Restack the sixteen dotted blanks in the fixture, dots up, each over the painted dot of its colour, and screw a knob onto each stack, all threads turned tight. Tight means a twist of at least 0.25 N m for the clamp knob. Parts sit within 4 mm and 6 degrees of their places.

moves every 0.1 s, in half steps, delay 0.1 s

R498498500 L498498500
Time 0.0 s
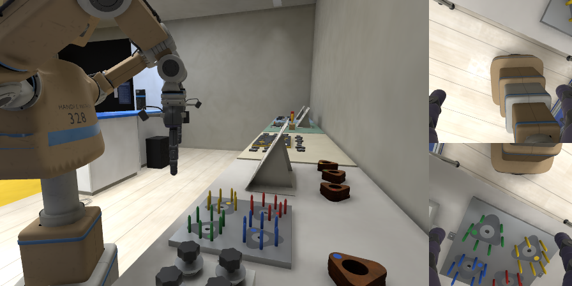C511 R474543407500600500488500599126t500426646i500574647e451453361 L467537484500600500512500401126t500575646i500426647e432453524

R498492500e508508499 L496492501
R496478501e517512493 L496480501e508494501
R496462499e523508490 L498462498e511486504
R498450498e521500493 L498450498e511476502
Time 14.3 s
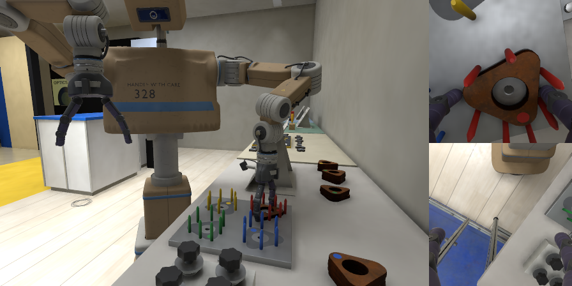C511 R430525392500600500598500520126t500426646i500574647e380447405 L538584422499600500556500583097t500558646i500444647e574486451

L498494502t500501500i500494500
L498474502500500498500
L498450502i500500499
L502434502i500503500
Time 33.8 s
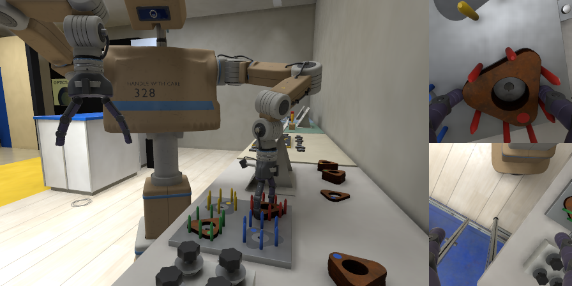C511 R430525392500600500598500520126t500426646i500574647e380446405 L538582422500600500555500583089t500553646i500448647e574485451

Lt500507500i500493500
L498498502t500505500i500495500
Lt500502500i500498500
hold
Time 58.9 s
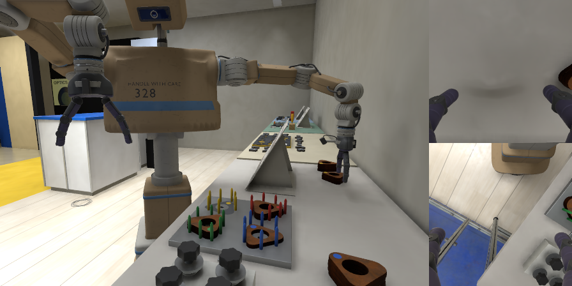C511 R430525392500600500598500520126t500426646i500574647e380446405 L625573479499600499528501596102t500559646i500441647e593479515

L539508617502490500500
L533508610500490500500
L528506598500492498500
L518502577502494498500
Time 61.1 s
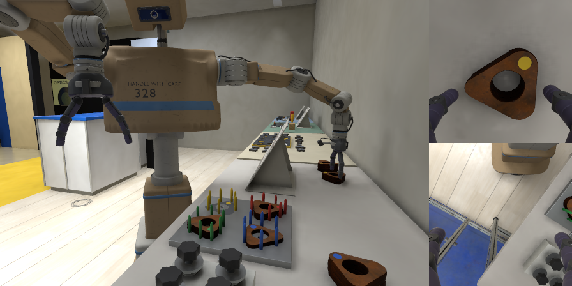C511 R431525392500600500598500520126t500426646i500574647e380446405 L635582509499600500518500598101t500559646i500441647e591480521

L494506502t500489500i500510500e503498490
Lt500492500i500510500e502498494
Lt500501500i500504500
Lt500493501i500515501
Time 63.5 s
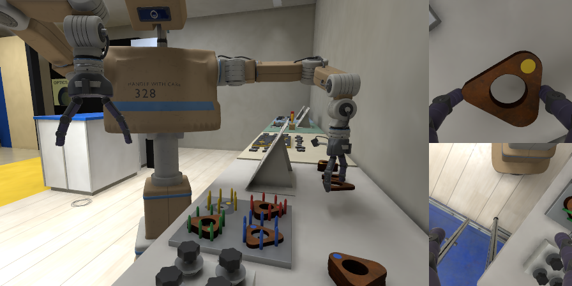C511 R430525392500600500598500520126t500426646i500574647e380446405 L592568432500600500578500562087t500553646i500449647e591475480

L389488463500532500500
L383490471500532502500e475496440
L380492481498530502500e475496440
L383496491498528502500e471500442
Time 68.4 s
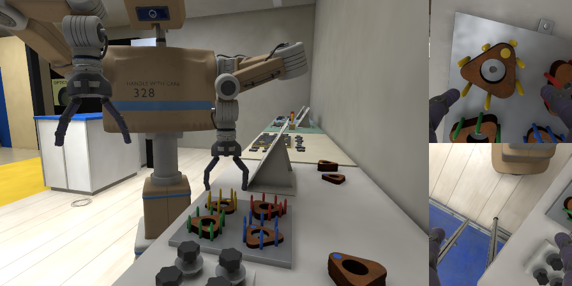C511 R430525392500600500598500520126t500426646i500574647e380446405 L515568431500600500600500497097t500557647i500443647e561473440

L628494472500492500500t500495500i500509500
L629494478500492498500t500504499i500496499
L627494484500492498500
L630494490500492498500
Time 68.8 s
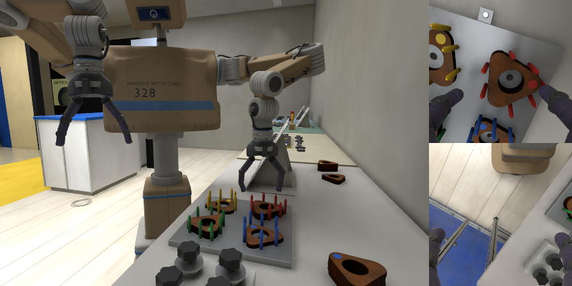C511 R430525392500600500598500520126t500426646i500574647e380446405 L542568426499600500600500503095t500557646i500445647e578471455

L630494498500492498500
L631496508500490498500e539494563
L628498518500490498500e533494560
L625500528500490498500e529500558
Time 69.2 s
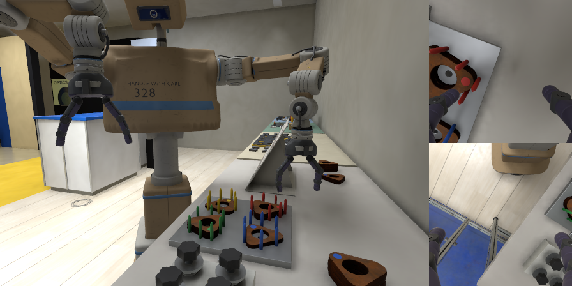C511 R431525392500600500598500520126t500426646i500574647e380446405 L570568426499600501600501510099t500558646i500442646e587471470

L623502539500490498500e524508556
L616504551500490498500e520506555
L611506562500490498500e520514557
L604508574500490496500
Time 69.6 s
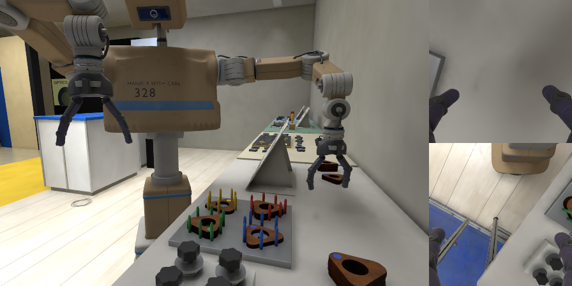C511 R431525392500600500598500520126t500426646i500574647e380446405 L596569436499600500599501517099t500558646i500442646e592472483

L597510587500490498500
L588510594500490498500
L578510600500490498500
L571510609500490498500
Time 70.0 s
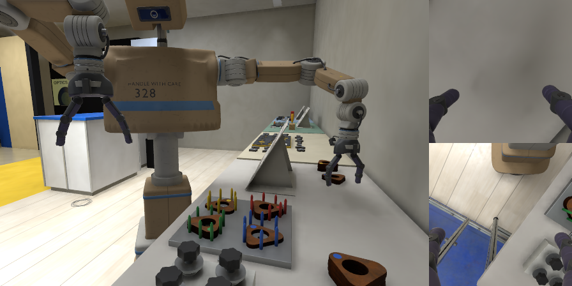C511 R431525392500600500598500520126t500426646i500574647e380446405 L616572456499600500597501524099t500558646i500442646e594476498

L563510613500492498500
L555512618502492498500
L549512621502492498500
L544510625500492498500
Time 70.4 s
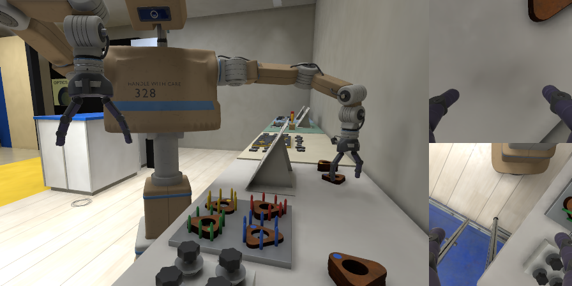C511 R430525392500600500598500520126t500426646i500574647e380446405 L629575480499600500595500530099t500558646i500442646e593478511

L538510625500492498500
L529510620500492498500
L522508603500494498500
L514504581502496498500
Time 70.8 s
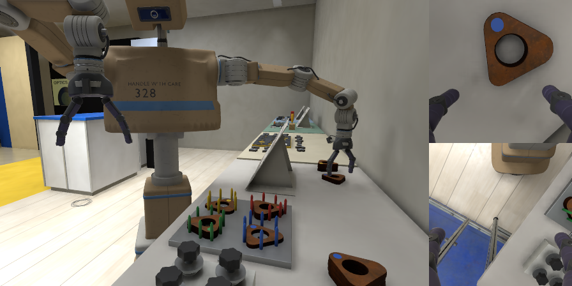C511 R430525392500600500598500520126t500426646i500574647e380446405 L636578504500600500594500535099t500558646i500442646e591479521

L508500558
L504498530500498498500
L499498510500498500500
hold
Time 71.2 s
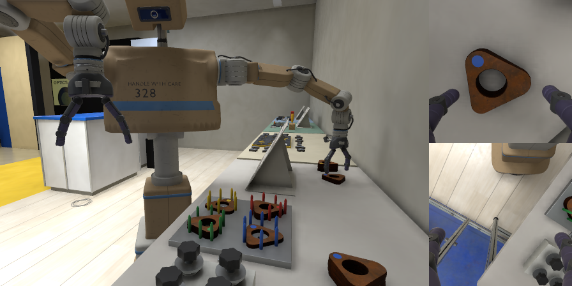C511 R430525392500600500598500520126t500426646i500574647e380446405 L638579512500600500593500536099t500558646i500442646e591479522

hold
hold
hold
L496494500
L494494500
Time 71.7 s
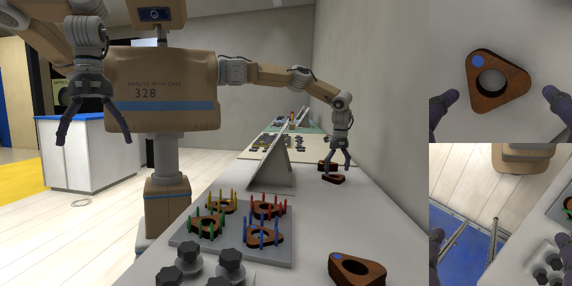C511 R430525392500600500598500520126t500426646i500574647e380446405 L638579512500600500593500536099t500558646i500442646e591479522

hold
hold
hold
L496510500e505498486
L496524500e504498478
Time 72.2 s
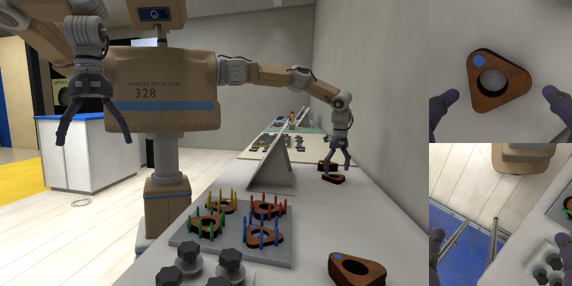C511 R430525392500600500598500520126t500426646i500574647e380446405 L637579512500600500593500537099t500558646i500442646e591479522

L496530502500502500500e504500474
L496526502t500491500i500506500
L496516502t500486500i500512500
Li500512500
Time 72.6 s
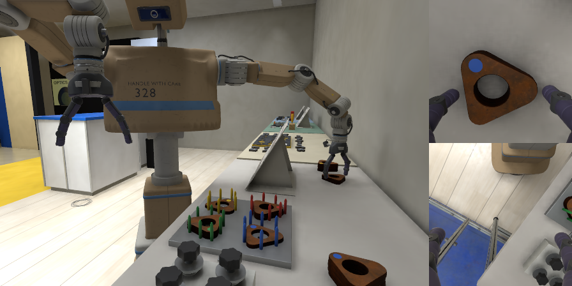C511 R431525392500600500598500520126t500426646i500574647e380446405 L637586512500600501593500536093t500554646i500445646e592480517

L496498500t500501501i500502501
Lt500495501i500512501
Lt500486501i500522500
Lt500481499i500527498
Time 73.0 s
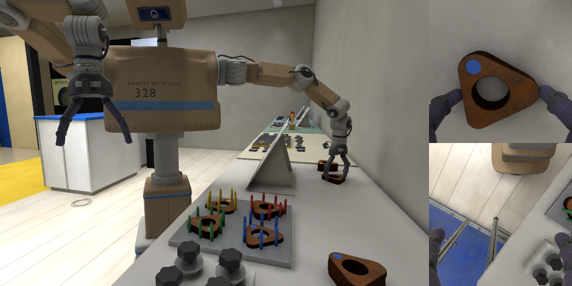C511 R430525392500600500598500520126t500426646i500574647e380446405 L637586512500600501593500536086t500552646i500450647e592480517

L498494500
L493478490t500479499i500529497
L486462475500502500500
L472458444500506500500e501480510
L459462411500508500500e502484494
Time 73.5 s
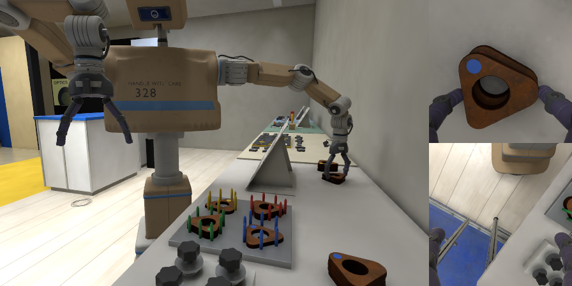C511 R431525392500600500598500520126t500426646i500574647e380446405 L636582508500600501594499535085t500552646i500450647e591477520

L447468392500510500500e507496483
L445474388498510500500
L441476388498512502500
L437476391500512502500
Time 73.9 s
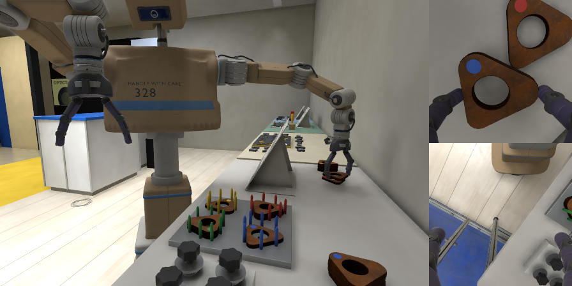C511 R430525392500600500598500520126t500426646i500574647e380446405 L625577485501600500596499528085t500551646i500450647e592477517

L433476393500512502500
L430478393500512500500
L428478397500510500500
L426478395498512502500
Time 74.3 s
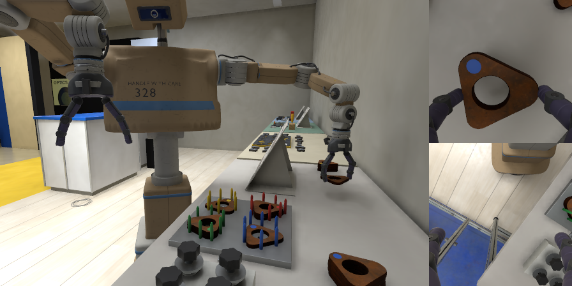C511 R430525392500600500598500520126t500426646i500574647e380446405 L612573462501600501598499519085t500551647i500450647e594478504

L422480400498512502500
L420482404500512502500e493498410
L414480404500512500500
L412480405500512500500
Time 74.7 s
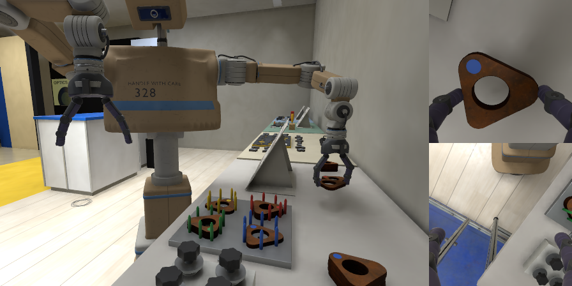C511 R431525392500600500598500520126t500426646i500574647e380446405 L596570441500600500599500511085t500551647i500450647e593478487

L411484413500512502500
L407486415498512502500e466496402
L403488417498510502500e456478401
Re504500500 L401490417498510500500e442474396
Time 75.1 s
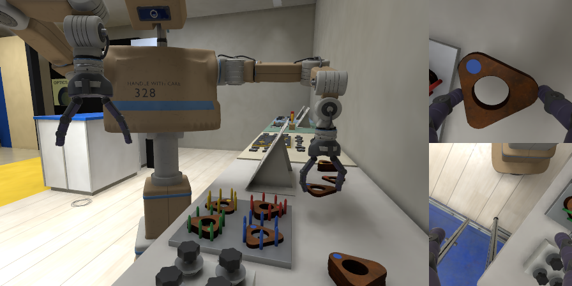C511 R430525392500600500598500520126t500426646i500574647e380446405 L577568422500600500600500502085t500551647i500450647e586476467

L399494420500512500500e432486401
L396498424500512500500e426502405
L396500428498512500500e421506416
L394502432498512500500
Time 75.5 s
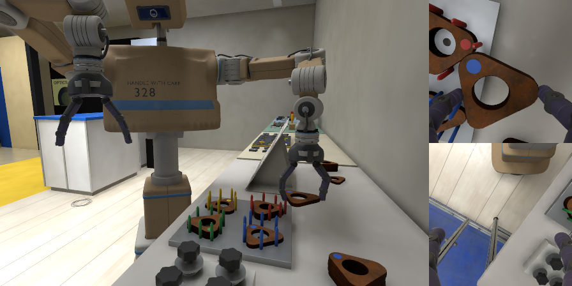C511 R430525392500600500598500520126t500426646i500574647e380446405 L556568404500600501600500494085t500551647i500450647e571475447

L399500440498510500500
L410502451498508500500
L431498461498506500500
L452498476498504500500
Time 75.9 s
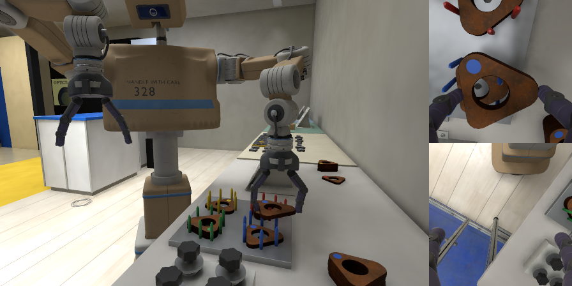C511 R430525392500600500598500520126t500426646i500574647e380446405 L536569392500600500599500487085t500551647i500450647e554477436

L475496490
L492496499500502500500
hold
L500494504
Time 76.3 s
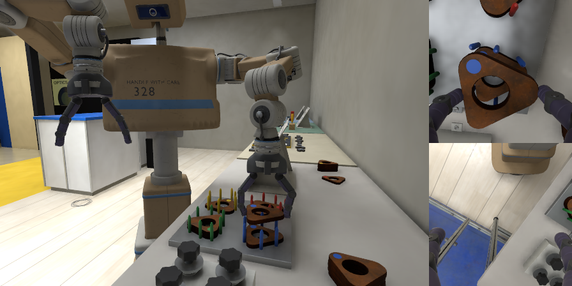C511 R430525392500600500598500520126t500426646i500574647e380445405 L531570389500600500599500485085t500551647i500450647e550478434

hold
hold
L500494506
L502496506
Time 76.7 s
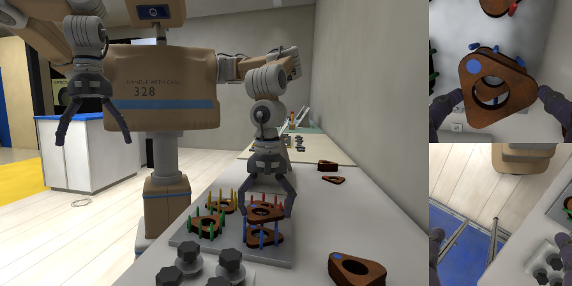C511 R430525392500600500598500520126t500426646i500574647e380445405 L531569389500600500599500485085t500551647i500450647e551478434

hold
hold
L498494504
hold
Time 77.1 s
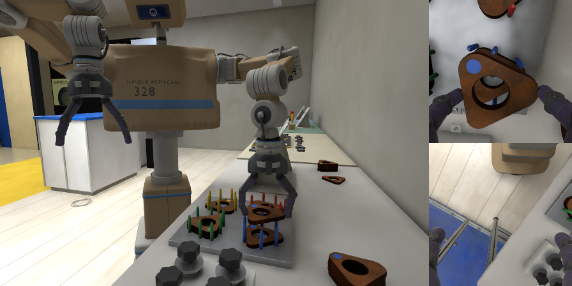C511 R430525392500600500598500520126t500426646i500574647e380446405 L532570389500600500599500485085t500551647i500450647e551478434

L498500504
L498514502
L498528502500502500500
L498532502
L498532504
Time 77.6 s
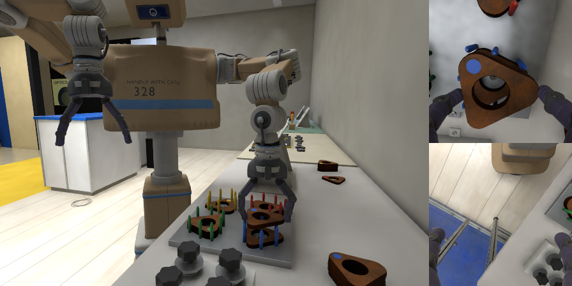C511 R430525392500600500598500520126t500426646i500574647e380445405 L531574389500600500599500485085t500551647i500450647e549481434

L498532504
L498526504t500489500i500516500
L500514504t500499500i500502500
Lt500502500i500498500
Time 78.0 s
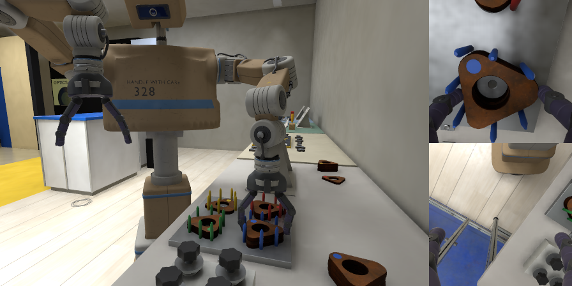C511 R430525392500600500598500520126t500426646i500574647e380445405 L531582389500600500599500485086t500552646i500449647e547486434

Lt500504500i500496500
Lt500507500i500494500
Li500494500
L498498504t500503500i500497500
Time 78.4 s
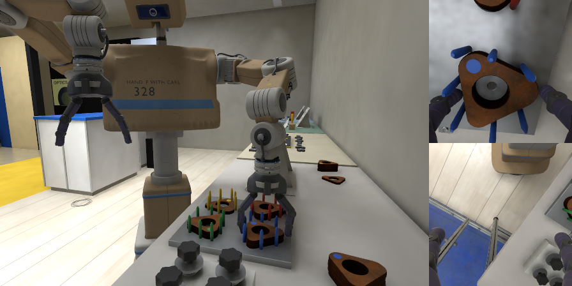C511 R430525392500600500598500520126t500426646i500574647e380446405 L531582389500600500599500484097t500557647i500444647e548485434

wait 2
L498498504
hold
L498498504
Li500500499
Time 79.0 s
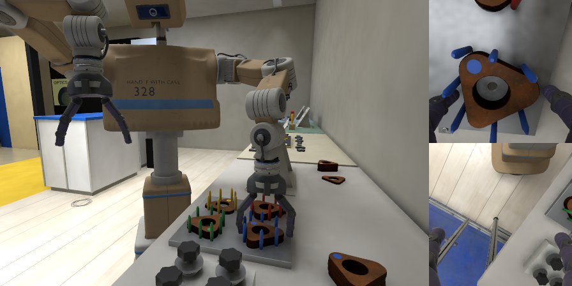C511 R430525392500600500598500520126t500426646i500574647e380446405 L531582389500600500599500485100t500559647i500443647e547486434

hold
L498494504
L500474504
L502450504
L511436509
L523434518500498500500e533454511
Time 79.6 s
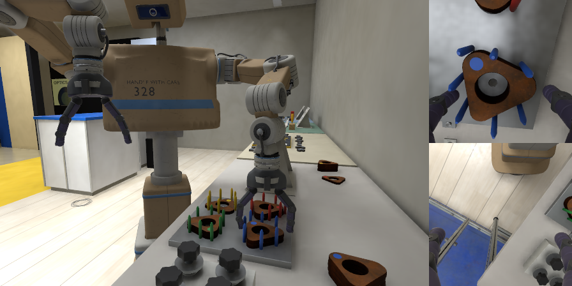C511 R430525392500600500598500520126t500426646i500574647e380446405 L531575389500600500599500484100t500559647i500442646e551480435

L555454536500494500500e556462528
L585478556500492500500e577476542
L604492568502490500500e583488558
L606494572502490502500e579490566
